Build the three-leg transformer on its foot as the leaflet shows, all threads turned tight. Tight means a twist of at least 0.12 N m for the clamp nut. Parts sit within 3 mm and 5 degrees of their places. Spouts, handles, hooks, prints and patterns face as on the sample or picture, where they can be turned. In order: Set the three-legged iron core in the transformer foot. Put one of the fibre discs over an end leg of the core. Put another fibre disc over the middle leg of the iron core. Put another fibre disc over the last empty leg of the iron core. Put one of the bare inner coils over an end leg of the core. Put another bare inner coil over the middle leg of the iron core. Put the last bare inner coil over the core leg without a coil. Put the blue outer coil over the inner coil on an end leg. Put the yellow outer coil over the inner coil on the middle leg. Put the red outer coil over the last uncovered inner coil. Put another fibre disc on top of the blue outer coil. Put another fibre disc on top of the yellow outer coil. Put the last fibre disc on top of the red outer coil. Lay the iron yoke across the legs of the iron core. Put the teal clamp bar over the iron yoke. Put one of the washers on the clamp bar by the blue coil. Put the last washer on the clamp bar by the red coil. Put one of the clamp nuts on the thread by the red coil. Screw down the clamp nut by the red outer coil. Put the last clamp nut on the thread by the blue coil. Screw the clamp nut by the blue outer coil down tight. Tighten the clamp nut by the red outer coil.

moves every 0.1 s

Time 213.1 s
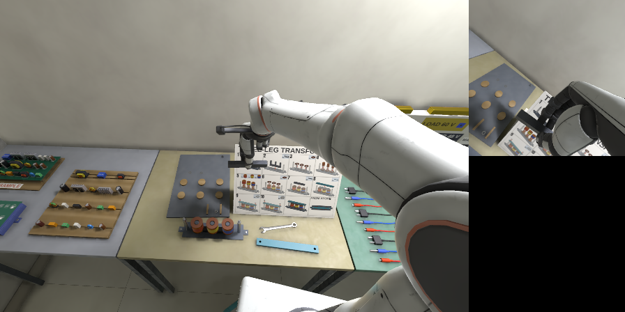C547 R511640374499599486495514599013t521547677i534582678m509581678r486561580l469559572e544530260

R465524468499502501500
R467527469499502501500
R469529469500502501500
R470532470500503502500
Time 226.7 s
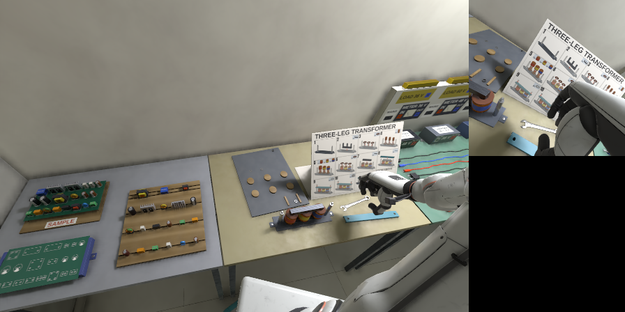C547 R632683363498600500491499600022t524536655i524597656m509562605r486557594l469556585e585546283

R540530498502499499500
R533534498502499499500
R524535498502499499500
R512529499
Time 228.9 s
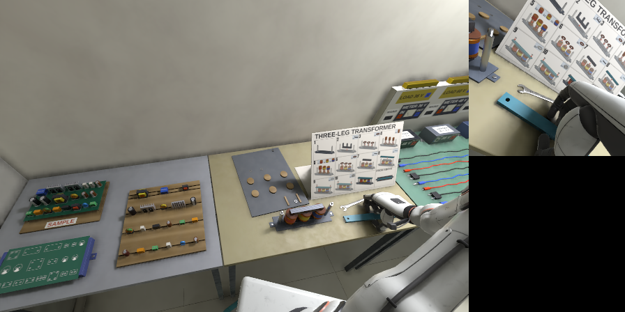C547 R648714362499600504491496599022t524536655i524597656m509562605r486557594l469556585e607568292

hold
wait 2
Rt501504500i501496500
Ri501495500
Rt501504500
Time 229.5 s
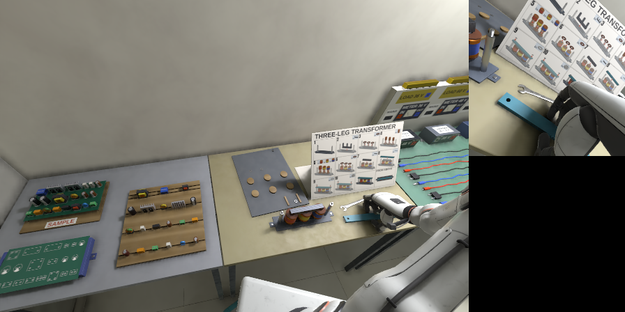C547 R648714362499600504491496599018t524539655i524594656m509562605r486557594l469556585e606568292

Rt500503500i500495500
Ri500495500
Rt500502500i500495500
Rt500498500i501495500
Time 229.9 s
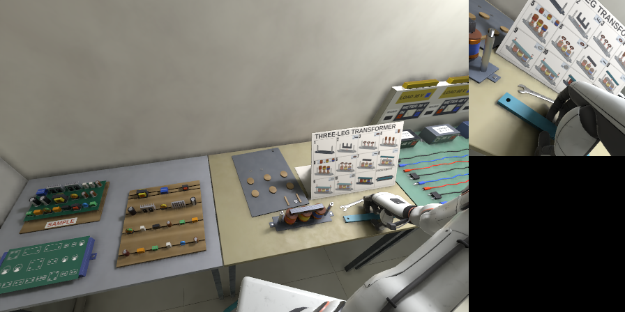C547 R648714362499600504491496599012t524542655i525589657m509561605r486557594l469556585e606568292

Rt500500499i500499499
Rt500506498i501494497m500500498r500500498l501500498
Rt501513496i502490495m500500495r500500496l501501496
Rt501515495i502487494r500500496
Rt501513495m500500495r500500496l501501496
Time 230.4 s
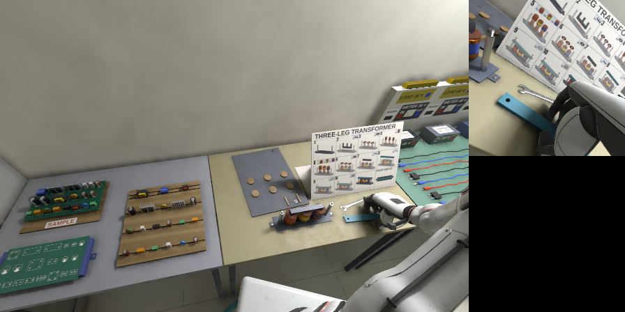C547 R648714362499600504491496599010t524543654i525587656m509562601r486558590l470556581e606568292

Rt501514495i502486494m500500496r500500496l501501497
Rt502514495m500500496r500500496l501501497
Rm500500496r500501496l500501497
Rt502514494m500500496r500501496l500500497
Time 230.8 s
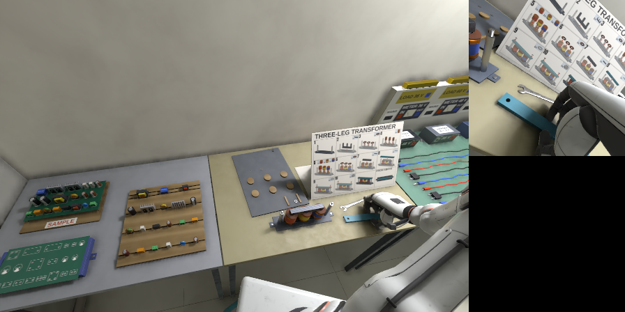C547 R648714362499600504491496599009t524544654i525587656m509562596r486558586l470558577e606568292

Rm500500496r500501496l500501497
R499496499m500500496r499501496l500501497
R499485499
R497472499m500502498r499502498l500501498
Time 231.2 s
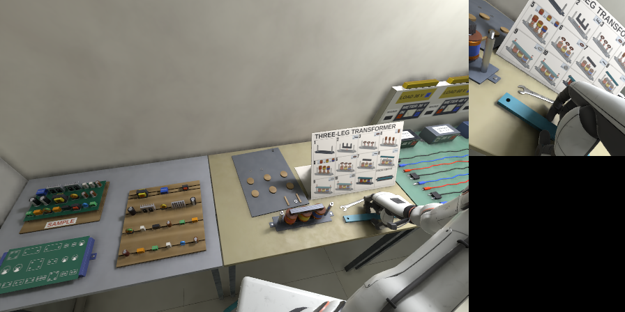C547 R648712361499600504491496599009t525543654i525587656m509562591r486559581l469559574e605566291

R489459498500499500500
R477456497
R464460497500498500500
R454468496500498501500
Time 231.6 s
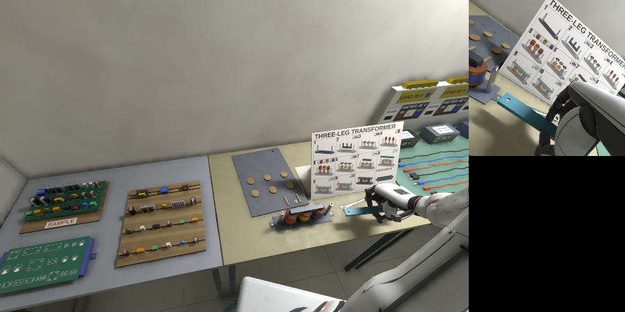C547 R639695361500600504489496599010t525543654i525587656m509564590r485560580l469559573e595553286

R450474496500498501500
R448478496499498501500
R446481496499498501500
R446483497500498501500
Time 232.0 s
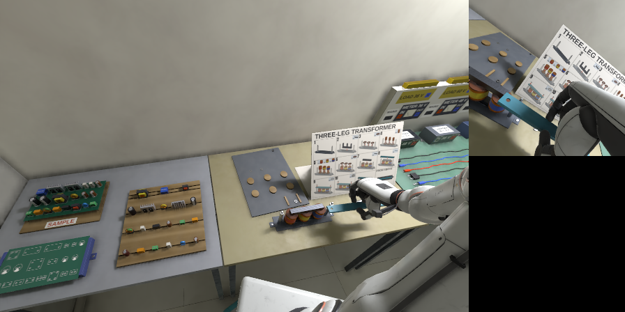C547 R618686359500600504487496599010t525544654i525587656m509564590r485560580l469559573e580542281

R446484498500498501500
R445485498500498501500
R445487499500497501500
R445488499
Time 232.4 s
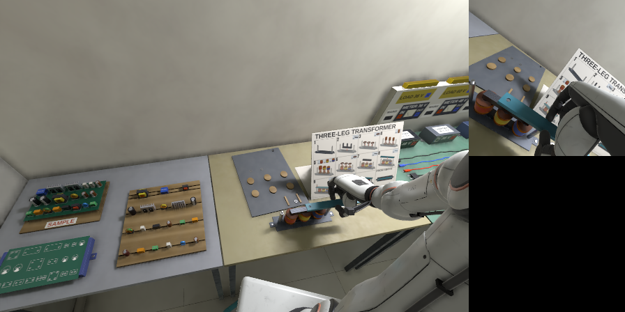C547 R595680358500600504484496599010t525544654i525587656m509564590r485560580l469559573e566535275

R448490500
R453493501500499501500
R466499501
R480502501
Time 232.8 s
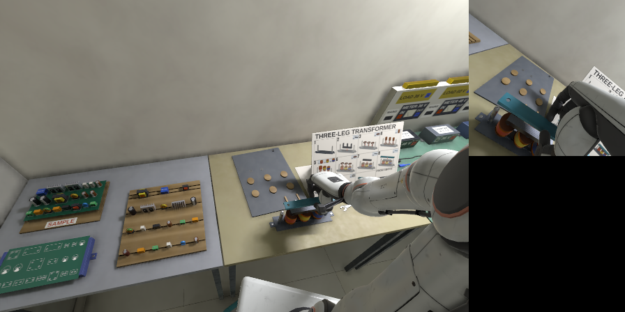C547 R575677358500600504483497598010t525544654i525587656m509564590r485560580l469559573e556532270

R492502500
hold
hold
hold
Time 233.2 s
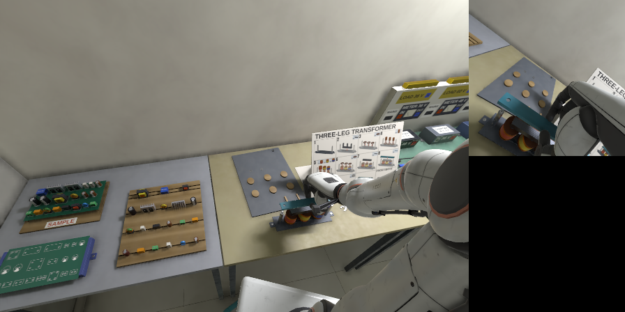C547 R573678358499600504482496598010t525543654i525587656m509564590r485560580l469559573e556532270

hold
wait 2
R501499500
hold
hold
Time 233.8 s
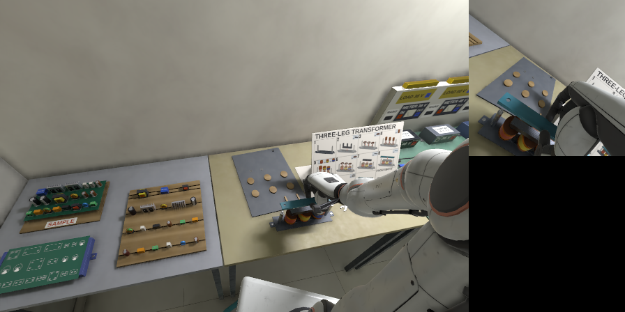C547 R573678359499600504482496598010t525543654i525587656m509564590r485560580l469559573e556532271

hold
R500506499
R499513499501500500500
R499516499
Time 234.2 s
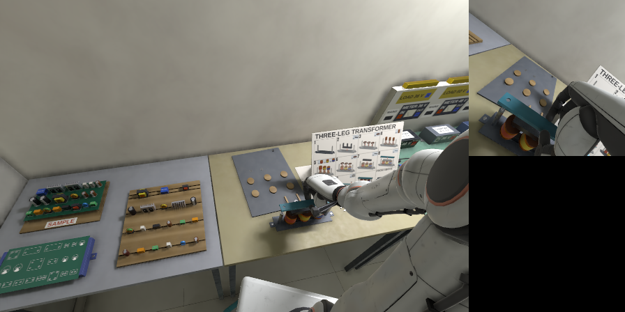C547 R573682359499600504482495598010t525544654i525587656m509564590r485560580l469559573e558533273

R500514499
R500512499
R500509499
R500504500
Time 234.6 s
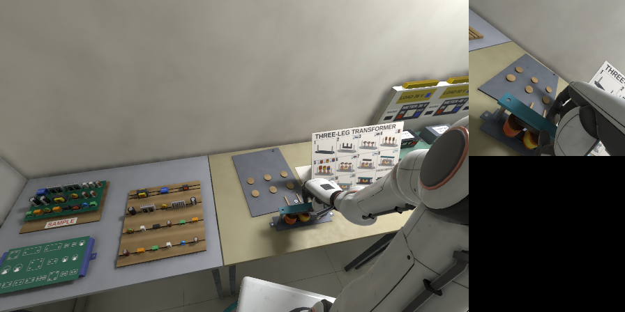C547 R573688359499600504482495598010t525543654i525587656m509564590r485560580l469559573e561535279

hold
hold
hold
R500500499501499500500
R500502499
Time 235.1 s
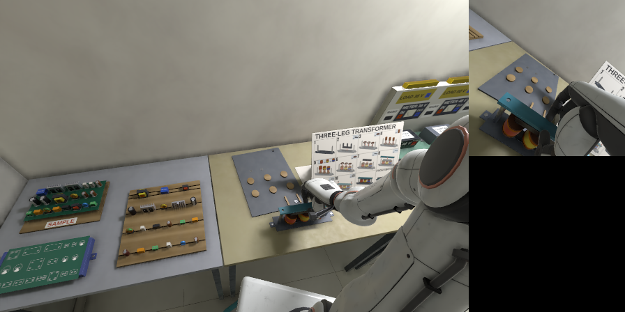C547 R573688359499600505482495598010t525544654i525587656m509564590r485560580l469559573e561535279

R500503498
R500503499
R500503499
R500503499
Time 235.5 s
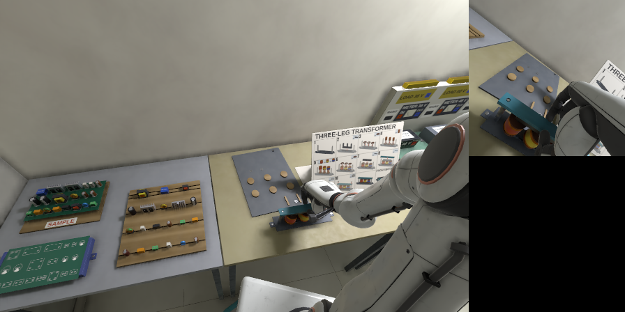C547 R573690359499600505482495598010t525543654i525587656m509564590r485560580l469559573e562536281

R500503499
R500503499
R500503500
R500503500
